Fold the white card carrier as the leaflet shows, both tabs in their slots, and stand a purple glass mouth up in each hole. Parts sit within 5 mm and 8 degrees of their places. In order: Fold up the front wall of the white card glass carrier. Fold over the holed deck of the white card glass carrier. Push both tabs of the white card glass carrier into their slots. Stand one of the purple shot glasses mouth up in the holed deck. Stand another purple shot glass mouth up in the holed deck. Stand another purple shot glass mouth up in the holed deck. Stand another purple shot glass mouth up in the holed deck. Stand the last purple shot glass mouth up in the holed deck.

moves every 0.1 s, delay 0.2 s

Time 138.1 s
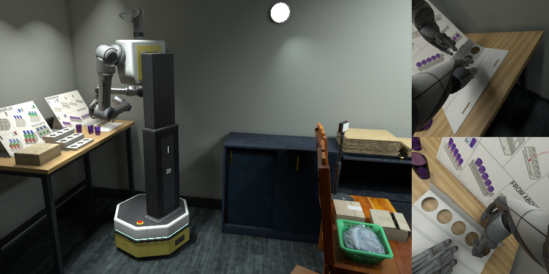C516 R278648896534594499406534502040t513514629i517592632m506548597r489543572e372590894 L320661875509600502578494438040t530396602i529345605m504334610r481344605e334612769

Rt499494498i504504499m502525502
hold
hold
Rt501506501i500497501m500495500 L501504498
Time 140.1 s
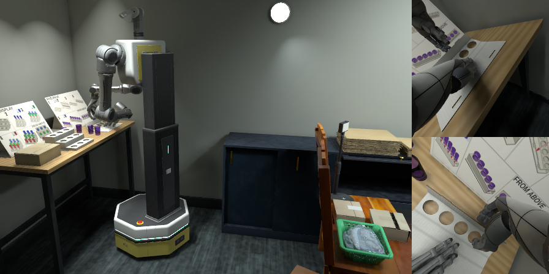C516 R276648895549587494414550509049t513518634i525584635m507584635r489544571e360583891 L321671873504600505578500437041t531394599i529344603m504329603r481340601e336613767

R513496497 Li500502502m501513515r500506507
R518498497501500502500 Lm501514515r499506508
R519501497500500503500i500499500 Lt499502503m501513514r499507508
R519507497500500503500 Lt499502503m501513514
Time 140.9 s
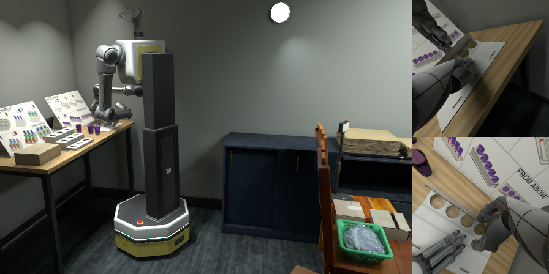C516 R284648893549587493414549512055t513516634i526587635m507589635r489544571e369589892 L321671873503600506578501437041t530395601i529346605m505331605r481342604e336613766

R510525498500500502500i500496500 Lm500515516r499508508
R509525499500500502500i500495500m500491500 Lt500501501i500499499m500516516r499507507
R508523499500500501500i500494500m500489500 Lt500501501i501499499m500516516r499506506
R508518499m500490500 Lm500516516
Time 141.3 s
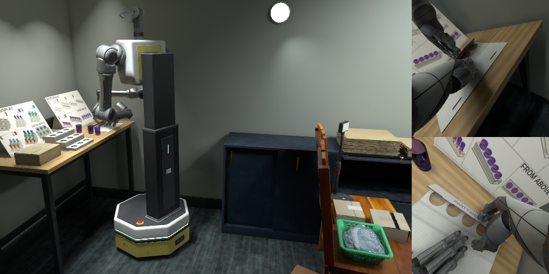C516 R287655893541591495410542513058t513516634i526589635m506592636r489544571e376594891 L321670873502600506578502437041t530396602i528346606m505332607r481344606e336613766

R507512499499500498500 Lm500517517
Rm501500500 Lt500501500
R505508500i501500501m500505500 Lt500500499m500518517
R501500501500500494500 Lt500499499
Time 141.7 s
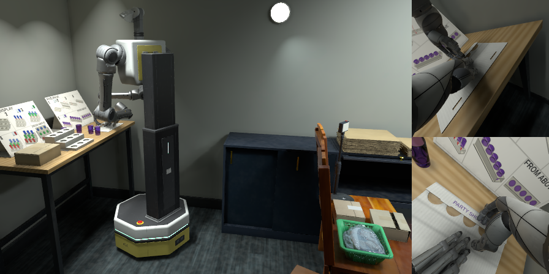C516 R287658893538593495408538513049t513516634i525584635m506580636r489544571e378596890 L321670873502600506578502437041t530397602i529345605m505332608r481344606e336613766

R495491502499500492500i501501501m500504500 Lr498505505
R485485503499500491500 Lm500519518
R477484504499500492500i500501500 Lt500499499
R476493503499499495500i499501500 Lm500519518
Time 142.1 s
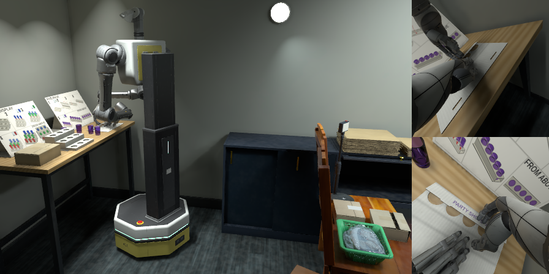C516 R286656893543590493411543513051t513516634i526584636m507585635r489544571e372592891 L321670874502600507578503437041t530396602i529345605m505333608r481344606e336613766

R480503503500500497500i499501500 Lr499504504
R489506502 Lm500520518
hold
hold
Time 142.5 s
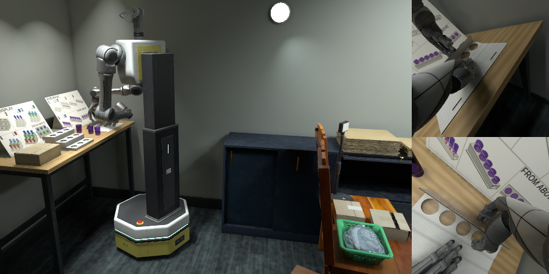C516 R278654894549587493414550512053t513516634i526585636m507586635r489544571e361585888 L321670874502600507578503437040t530395601i529345605m505333609r481345606e336613766

Lm500520518
Lm500520519
Lm500521519
hold
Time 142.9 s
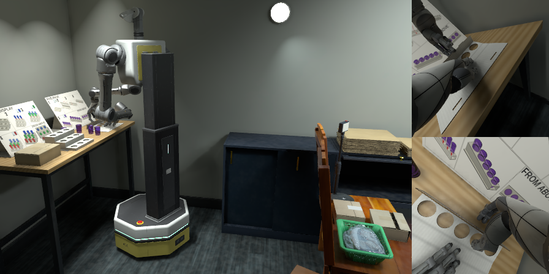C516 R277655895549587493414550513053t513516634i525585636m507586635r489544571e359584888 L321670874502600507578503437040t530395601i529345605m505333609r481345606e336613766

Lr499503504
hold
R500500501 Lm500522519r499503503
Lr499503503
Lr499502502
Lm500522520
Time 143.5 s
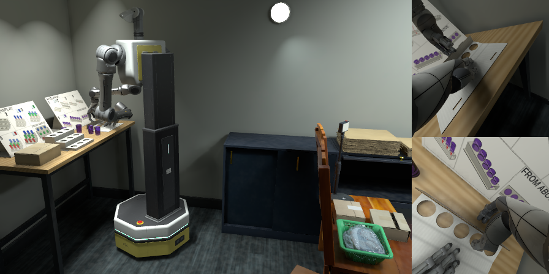C516 R277655895549587493414550513053t513516634i525585636m507586635r489544571e359584888 L321670874502600507578503437040t530395601i529345605m505334609r481345606e336613766

hold
R503504499
R507513499500501500500 Lm500523520
R511515498 Lr499502502
R514509497
R515498497 Lm500524520r499501501
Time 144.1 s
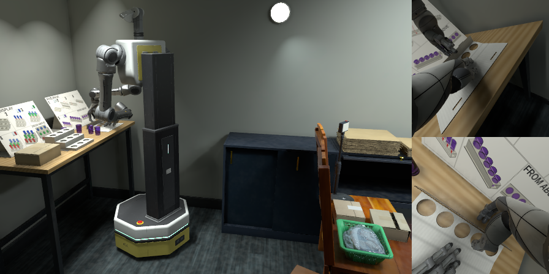C516 R278657895549587493414550513053t513516634i525585636m507586635r489544571e360585887 L321670874502600507578503437040t530395601i529345605m505333609r481344606e336613766

R514489498i501502500
R513482498
R516479497 Lm499524521
R520480496
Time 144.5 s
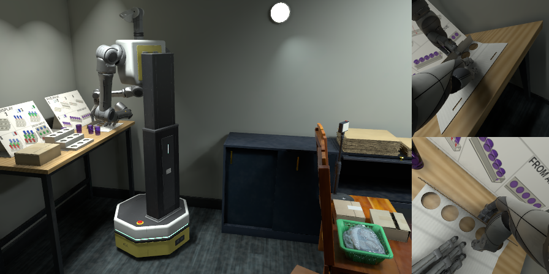C516 R283657894549587493414549513054t513516634i526586636m507586636r489544571e367590889 L321670874502600507578503437040t530395601i529345605m505334609r481344606e336613766

R524484495m500497499e522508510 Lr500500501
R527488495i499495500m500495499
R528493494i499494500m500493499 Lm499525521r499500500
R522498496i499493499m500493499
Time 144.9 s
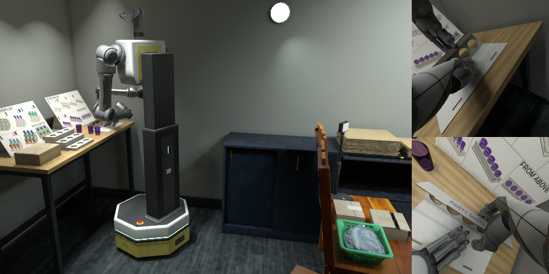C516 R290649892548588493414548514058t513516634i526590636m507590636r489544571e375593893 L321670874502600507578503437040t530395601i529345605m505334609r481344606e336613766

R512501498i499493499m500493499 Lr500501501
R498503499i499493499 L498504499m499525521r500500499
R485506499499500498500m499494500 L493491502e488495511
R478511495499500497500 L490481505m499524520
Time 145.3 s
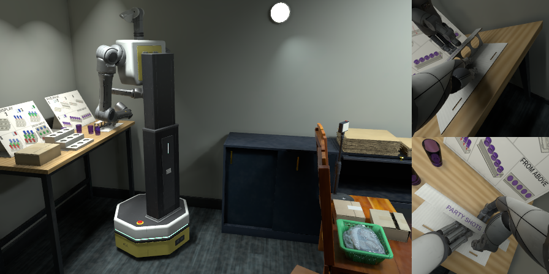C516 R298647891548587493414549514055t513516634i526587635m507587635r489544571e383596894 L321670874502600507578503437039t530395601i529345605m505334609r481344607e336613766

R477517489499500496500i500498500 L490477506m499521516r500496495
R480519485500500496500i500499501m500499500 L493481505r500497496
R485516484500500497500i501502501m501501500 L497489502m499504502r500497496
R492511488500500498500i501503501m501504500 L505496497m500485490r500497496
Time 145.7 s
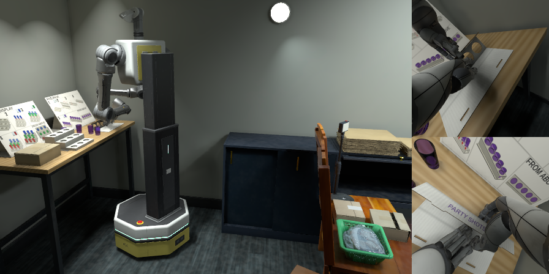C516 R291652889552585492416553513049t513516634i525582634m506582635r489544571e374593891 L317663876506600504578498437028t530395601i529345605m505356629r481347609e333612769

R497506493t500499500i500503500 L516499489m501481487
Ri500502500 L526500484500501500500m501484488r501497496
R501499499 L531501479m501491492r500496495e513505482
L530502479499501500500m500493493e512505483
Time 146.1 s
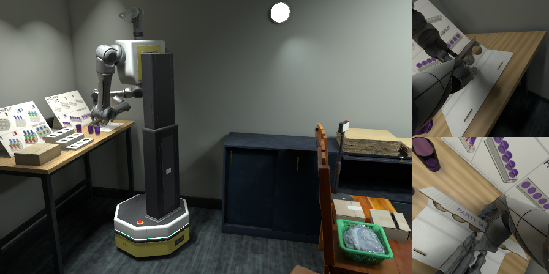C516 R287657885556583491418556513053t513515634i526584636m507585635r489544571e367591886 L319661874509600502578495438033t530395601i529345605m504348623r481347610e334612769

L525502482m500494493r500497496e511503487
L517501489m500496495r500497496
L508500495
hold
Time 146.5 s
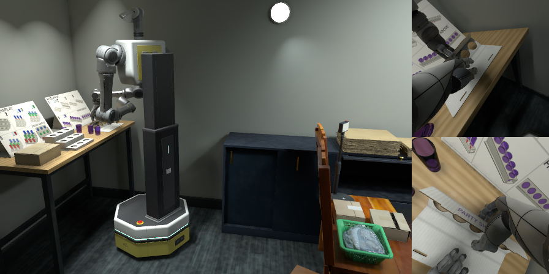C516 R287657885555583491418556513053t513516634i526585636m507585635r489544571e367591886 L331661867508600502577495437038t530395601i529345605m505337613r481346609e340614761

Lm500499499
hold
hold
hold
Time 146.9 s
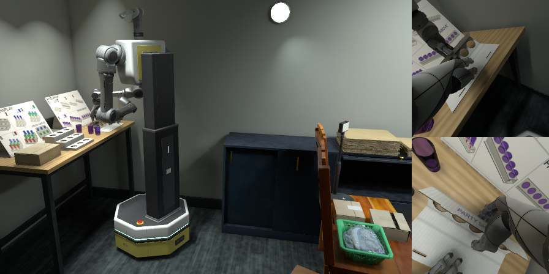C516 R287657885555583491418556513053t513516634i526585636m507585635r489544571e367591886 L333661865509600501577494437039t530395601i529345605m505334610r481346609e341614761

R501499499
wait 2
R505499498500499500500 L505508496
R509498498 L508517494500499500500
R508499498 L507520495
R504499499 L504518498
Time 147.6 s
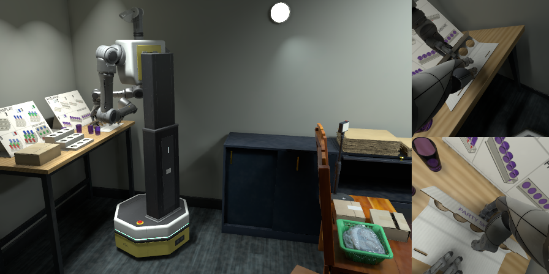C516 R288657884555583492418556512053t513516634i526585636m507585635r489544571e368591886 L334664865509600501577494437039t530395601i529345605m505334610r481346609e341614760

L501516499r500497497
L500518499500500499500r500498498
L499515499m500504505r500499499
R501500500 L499511499m500505506r499501501
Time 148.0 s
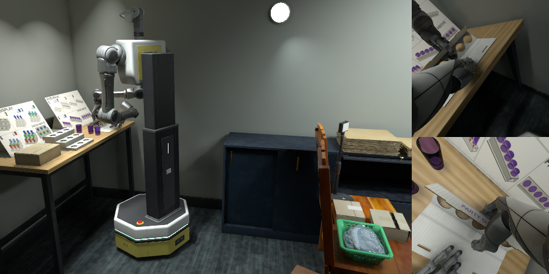C516 R289656884555583492418555512053t513516634i526585636m507585635r489544571e369592887 L336670864506600503578498437041t530395601i529345605m505330605r481342604e344615759

R508494499 Lm500507508r499501501
R517488498r500499500e518505513 Lm500506508r499502501
R523486497500500501500e524505519 Li499501502m500509511r499503502
R526488496500500501500e526506516 Lm500510512r499504503
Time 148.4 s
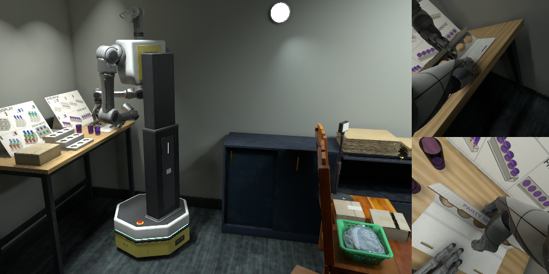C516 R291654884555583492418555512053t513516634i526585636m507585635r489544571e371593887 L336671864503600506578501438042t530395601i529344603m505329603r481341602e344615758

R525488495500500501500 Li500502502m500509511r499503502
R525488495500500502500i500497500r500501500 Li500502502m500509511r499503502
R527489494500500502500i500495500 Lm500510511r499502501
R530491494500499502500 Li500501501m500511512r499500499
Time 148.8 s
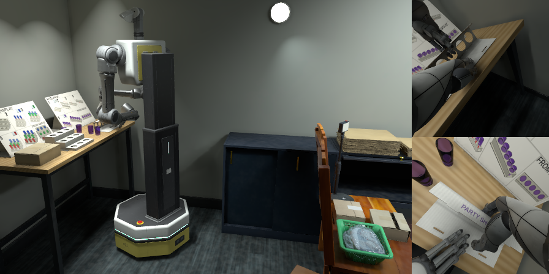C516 R301649882552585493416553513055t513516634i526590635m507585635r489543571e381596894 L336671865502600506578502438041t530395601i529345605m504330605r481342603e344615758

R530495494500499502500i500491500 Lm500512513r499500498
R530499494500499502500i500490500 Lm500511512r499499497
R527502494i500489499 Lm500511513r499499496
R523503495499500501500i500488499 Lm500512513r499498495
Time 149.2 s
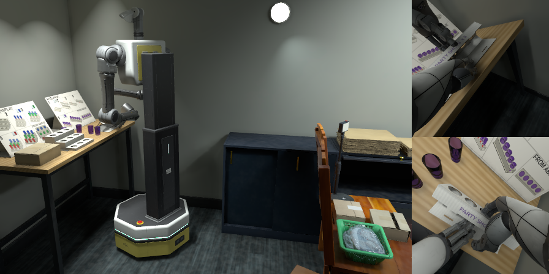C516 R313647881549587493414549513056t513516634i526591635m507585635r489544571e394600895 L335671865502600506578502438041t530395601i529345605m504331605r481342603e344615758

R514503496i500488499 Lm501513514r499498494
R504501498i500489500 Lm501514516r499500498
R485497500500499498500i500489500 Lm501514516r500501500
R467494504500499497500i500489500 L497505499m501515517r500501501
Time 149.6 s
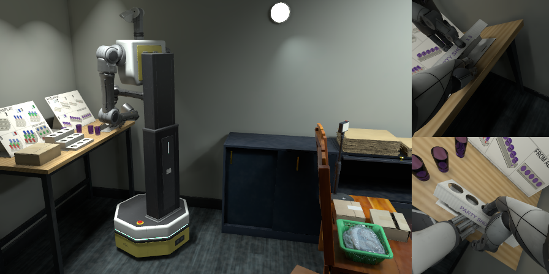C516 R320648880547588493413548514055t513516634i525588635m507585635r489544571e404602895 L336671865503600506578502437042t530395601i529345604m504330604r480340599e344615758

R453493508499499497500 L493493502m501517518r500501504e490498510
R446493512499499497500i501497500 L489481506m501518519r501502505e487498513
R444491517i501500500 L488474509m500517516r501502505
R447487520501500502500i500503500 L490474508i500499499m500512510r501502503
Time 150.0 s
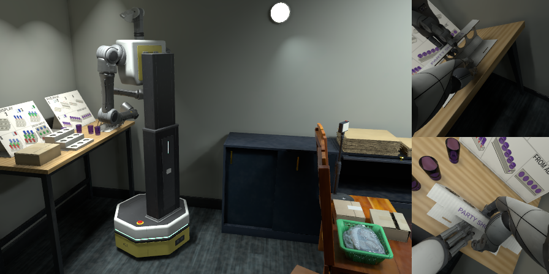C516 R306646882552585492416552513050t513516634i525578635m507585635r489544571e391599895 L334668865504600505578500438038t530395601i529346605m505337613r480341601e343615759

R457486519501501504500i500507500 L495482505m499500500
R467489516501501504500i500507500 L503492502m499490492
R478502510 L518497503498496498500m499488489
R485516505501500500500 L534498506497492496500m500492492e517498520
